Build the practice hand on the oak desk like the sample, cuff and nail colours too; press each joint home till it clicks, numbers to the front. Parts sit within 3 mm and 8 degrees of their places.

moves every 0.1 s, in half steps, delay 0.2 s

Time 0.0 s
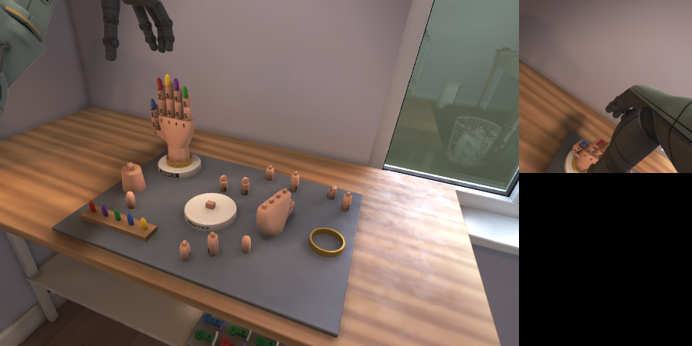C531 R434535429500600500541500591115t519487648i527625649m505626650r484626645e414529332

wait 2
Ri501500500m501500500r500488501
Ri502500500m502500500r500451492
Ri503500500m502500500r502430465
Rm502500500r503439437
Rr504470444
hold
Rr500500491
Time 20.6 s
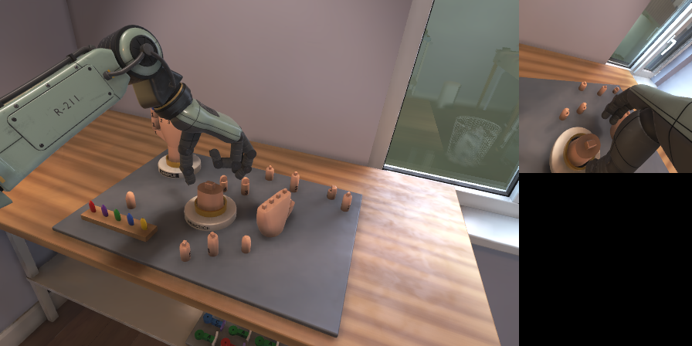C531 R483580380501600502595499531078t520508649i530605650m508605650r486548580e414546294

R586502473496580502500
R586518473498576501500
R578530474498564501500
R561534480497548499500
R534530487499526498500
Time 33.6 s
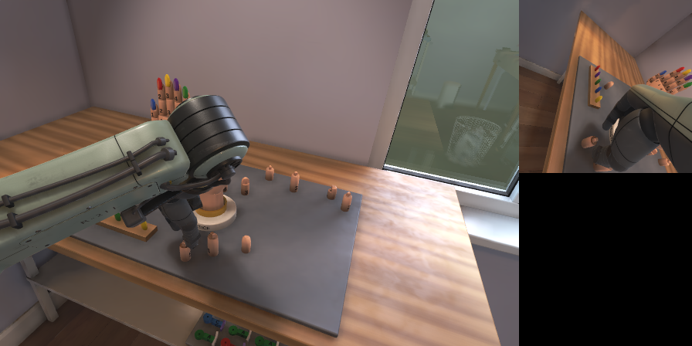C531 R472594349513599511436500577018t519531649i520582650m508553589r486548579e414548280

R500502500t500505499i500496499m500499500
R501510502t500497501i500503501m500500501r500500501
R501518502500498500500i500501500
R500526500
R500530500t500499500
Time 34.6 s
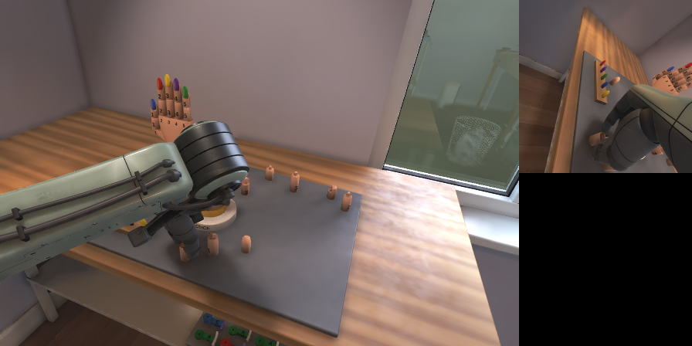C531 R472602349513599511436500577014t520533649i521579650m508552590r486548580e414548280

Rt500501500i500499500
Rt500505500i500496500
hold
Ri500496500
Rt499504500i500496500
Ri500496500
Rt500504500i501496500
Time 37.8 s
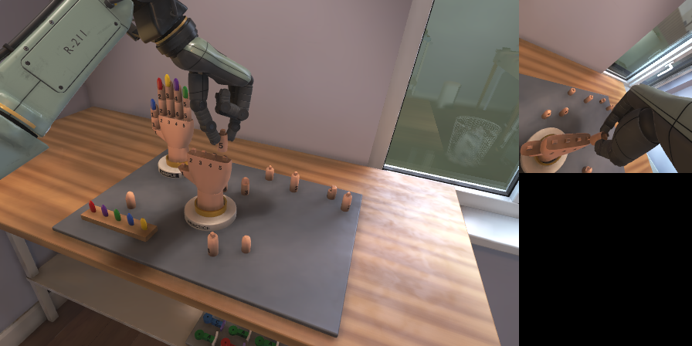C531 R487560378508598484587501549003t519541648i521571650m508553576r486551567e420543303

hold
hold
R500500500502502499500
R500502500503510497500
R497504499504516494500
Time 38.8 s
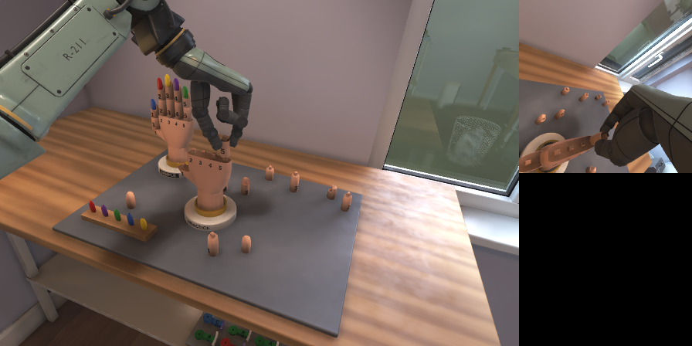C531 R487564379510598485592497539003t519541648i521571650m508553576r486551567e418543302

R500514500
R500516500
R500516500
R500512500
hold
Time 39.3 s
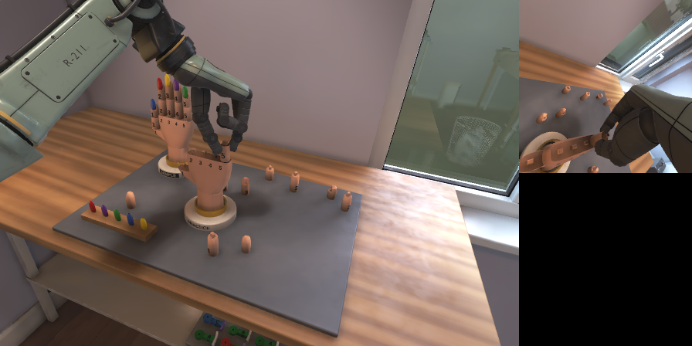C531 R488566379510598486592497539003t518541648i521571649m508553576r486551567e418543301

hold
R500506500t502509498i501492498
R500500500t501500500i500500501
Rt500499500i500501500
R500500500
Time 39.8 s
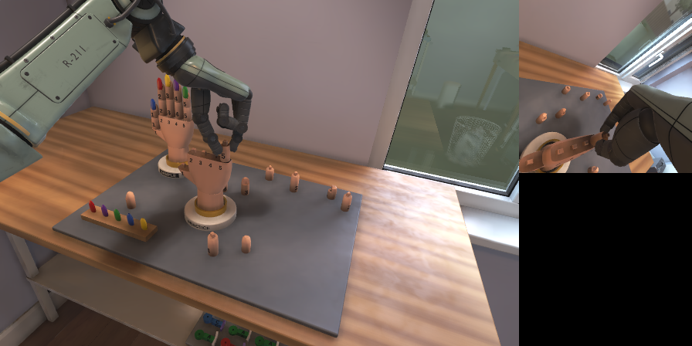C531 R487566379510598486592496539003t518541648i521571650m508553576r486551567e418543301

R500488500t500500499i500501499
R500474500t500499500
R502460499t500495500i499505500m500500501r500500501
R502460495500502500500t501494500m500497504r500498506
R510488483501508502500m500499508r500497508
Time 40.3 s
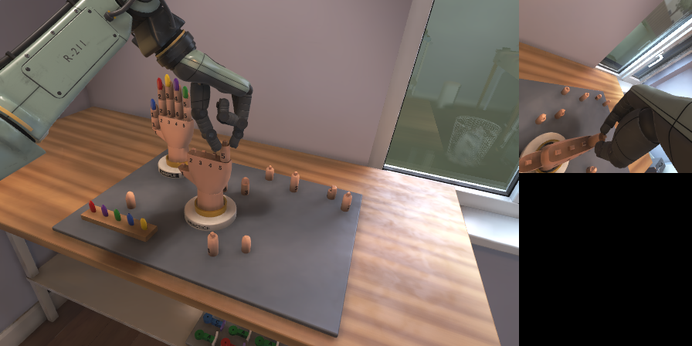C531 R487563379510598486592497539006t518539648i521573649m508553576r486551567e418543302

R517528469503516503500t501498500i500502500m500500505r500497508
R525560452508530503500m500501509r500499506
R531580441511542506500r500500504
R534596434513550505500r500501503
R534602434514554502500m500501502
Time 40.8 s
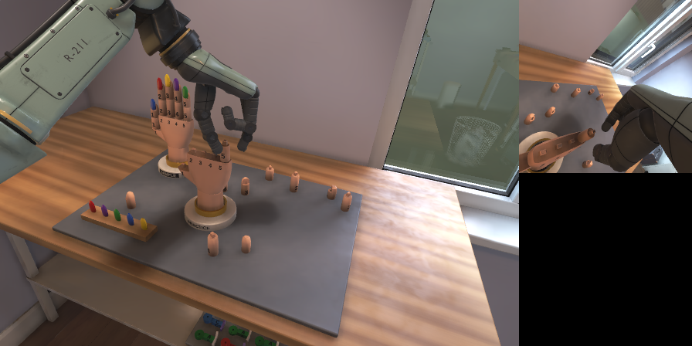C531 R491565372506599488596497526014t519533648i521579650m508552583r486548577e419544299

R528592444512546501500m500501502
R520578456509534500500
R513554475506520499500
R504534489502508499500
R501516497
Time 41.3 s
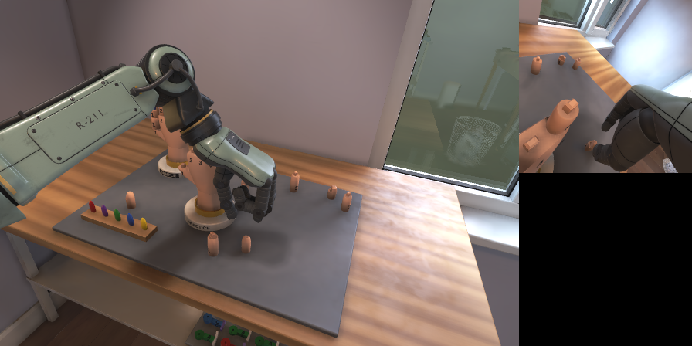C531 R499591356499600499599501483014t519533648i521579650m508553590r486549580e416546291

hold
hold
hold
hold
R498510501
R497522499501498497500
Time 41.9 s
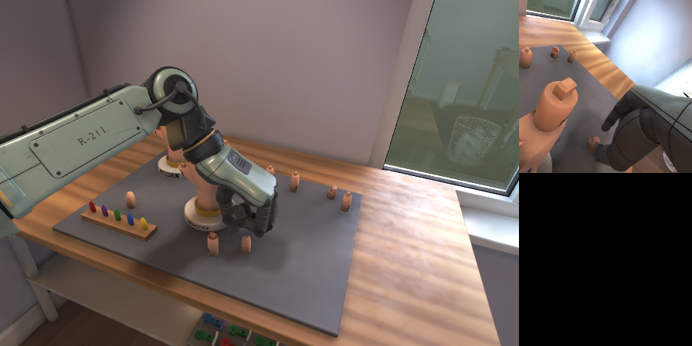C531 R499595355499600500598501479014t519533648i521579650m508553590r486549580e416546290

R499532498
R500534500500498500500
R500528500
R500520500
R499510498
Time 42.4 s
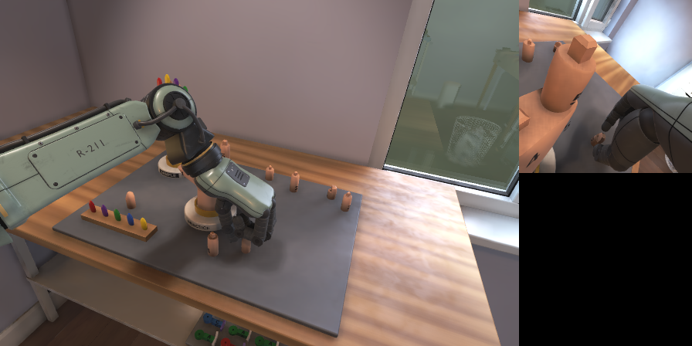C531 R499602355500600500598500481014t519533648i521579650m508553590r486549580e415547289

hold
R500500500
hold
hold
Rt500504500i500496500
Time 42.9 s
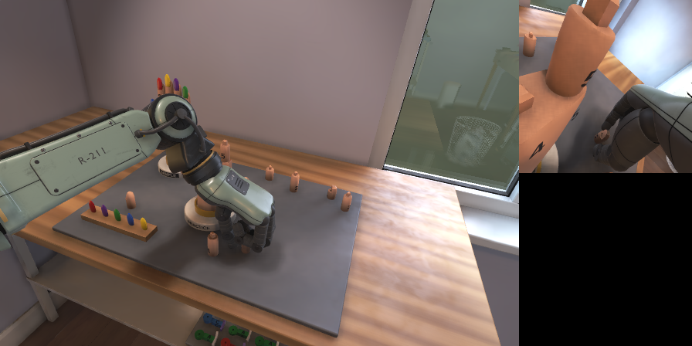C531 R499605355500600500598500481014t519533648i521579650m508553590r486549580e415547289

hold
hold
Rt500503500i500496500
Rt500503500
Ri500496500
Rt500503500i500496500
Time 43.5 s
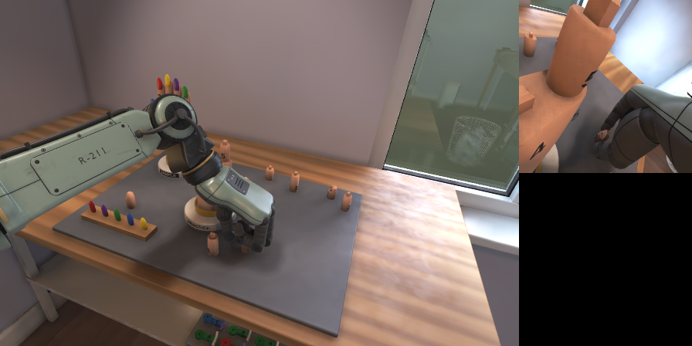C531 R499605355500600500598500481008t519537648i521575650m508553590r486549580e415547289

Rt500501500i500498500
Rt501508498i501492497m500500497r500500498
Rt502514496i503486495m500499496r500500496
Rt502517494i503484494
Rt502517495m500500496r500500496
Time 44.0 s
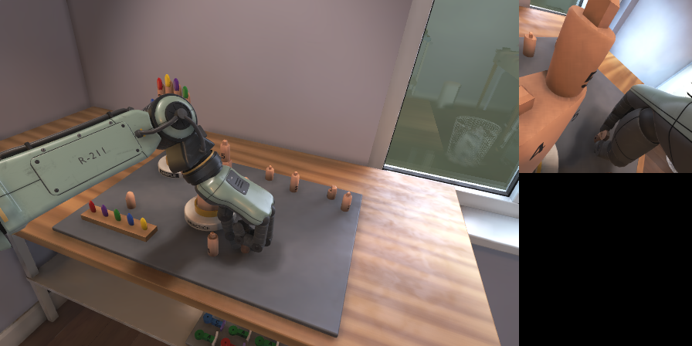C531 R499605355500600500598500481004t519539649i521572650m508553589r486549579e415547289

Rm500500496r500500497
Rm500500496r500500497
Rm500500496r500501497
hold
R500498500m500500496r500501497
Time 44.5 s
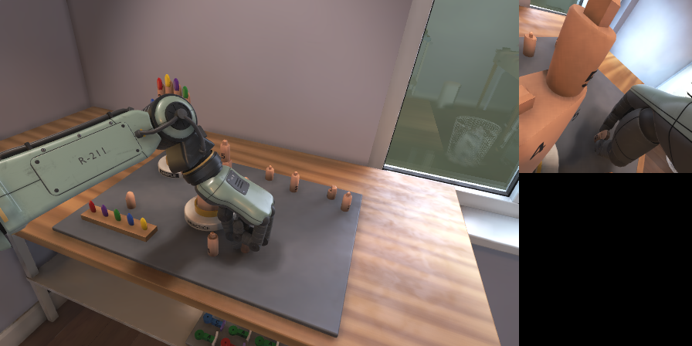C531 R499605355500600500598500481002t519541648i522571650m508552583r487549573e415547289

R500492500e499492498
R500480500t503516495m500500497r500501497e499480498
R500466500e500466500
R500454500m500501498r500501498e500460500
R500448500e500460500
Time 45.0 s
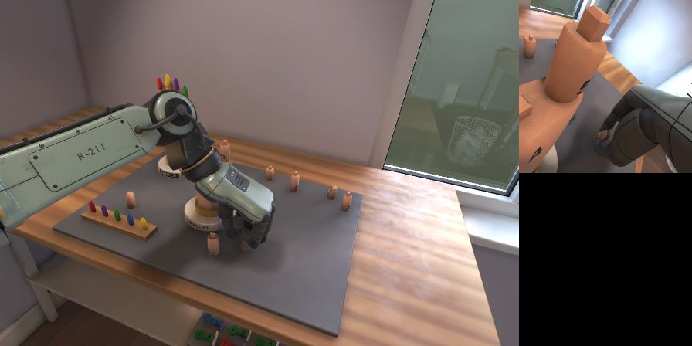C531 R499602355500600500598500481002t519541648i522571650m508552578r486550569e415545289

R500456500e500462500
R500462500e500462500
R500462500e499462498
R500462500e499462498
R500464500e499462498
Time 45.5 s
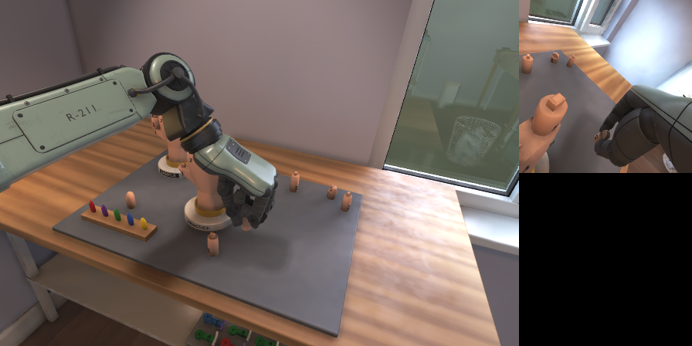C531 R499590355500600500598500481002t519541648i522571650m508553576r486551568e415534289

R500464500e500462500
R500464500e499462498
R500464500e499462498
R500466500e499462498
R500476500e499464498
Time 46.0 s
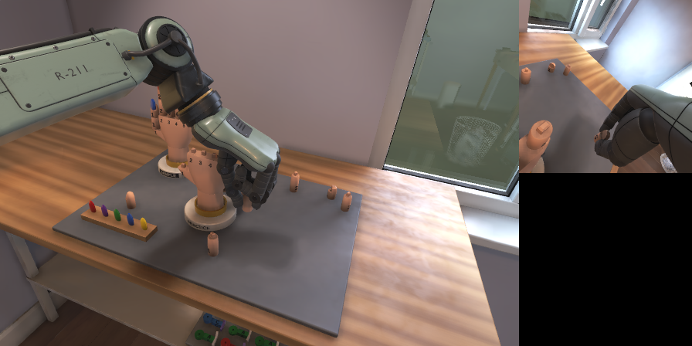C531 R499579355500600500598500481002t519541648i522571650m508553576r486551568e415523289

Re499480498
hold
hold
hold
Rt504516495m500501500r500501500
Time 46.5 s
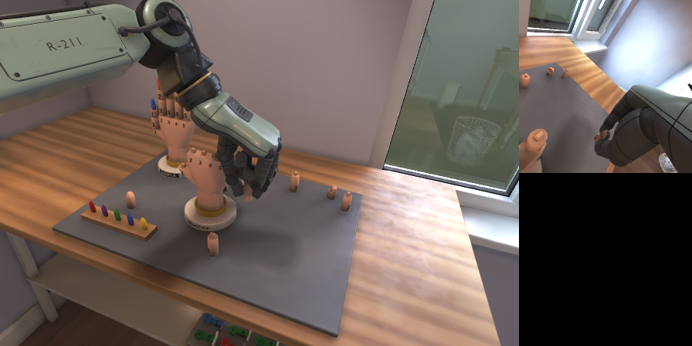C531 R499574355500600500598500481002t519541648i522571650m508553576r486551568e415516289

R500498500
R500492500500496500500
R500486500500488500500
R498482501500476500500
R497476503500462500500
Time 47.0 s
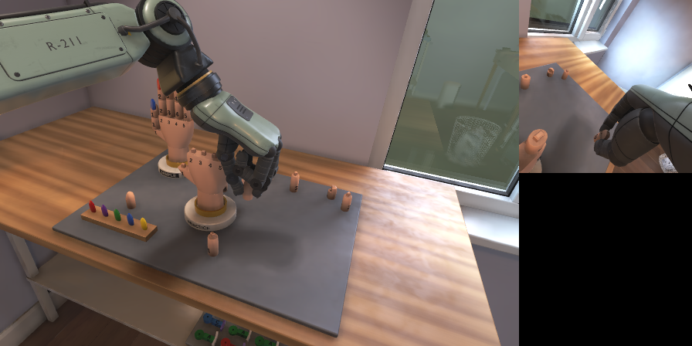C531 R499573355500600500598500482003t520540648i522571650m508554576r486552567e415516289

R498472505500452500500
R496472506502446499500
R495474509502444499500
R494474511500444500500
R494478511500444500500
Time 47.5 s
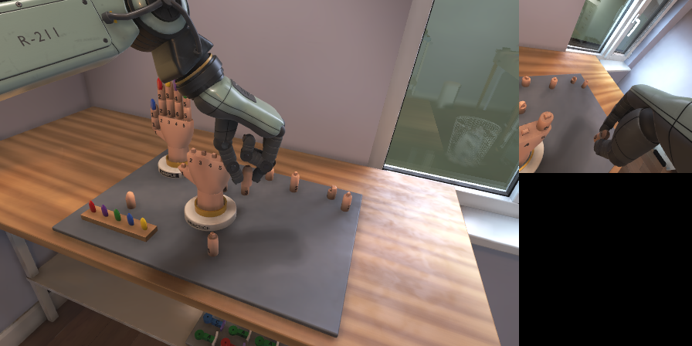C531 R498567356500600500598500520003t520540648i522571650m508554576r486552567e411517283

R495480513501444502500
R493482514501442502500
R494484516500442500500
R492484517500440500500
R490484517501436502500
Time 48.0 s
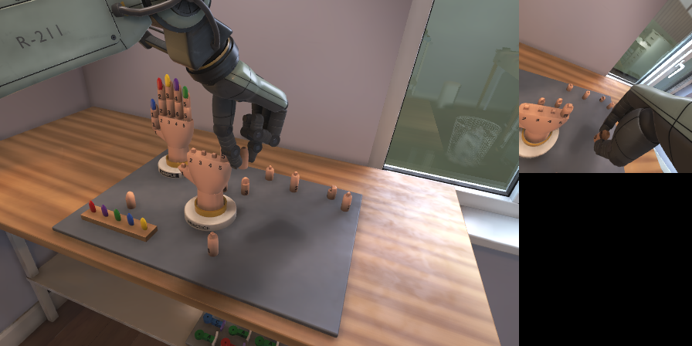C531 R497561360500600500573500569003t520540648i522571650m508554576r486552567e413517281

R491486519501430502500
R490486522500426500500
R489486525500422500500
R488486527499418503500
R486486532499414503500
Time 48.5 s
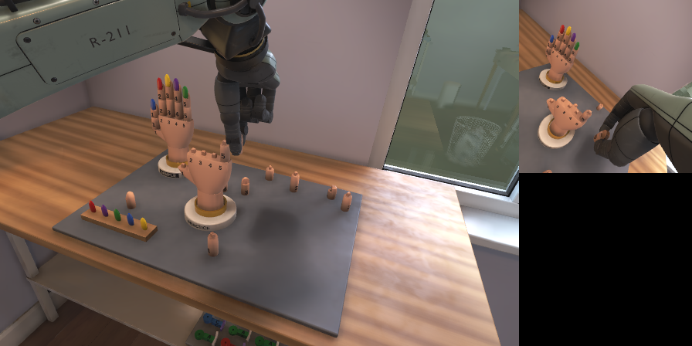C531 R494557365501600500517499599003t520540648i522571650m508554576r486552567e423515287

R483486536499410503500
R481490537498412501500
R481494537498420501500
R484500529499438503500
R489508520499458503500
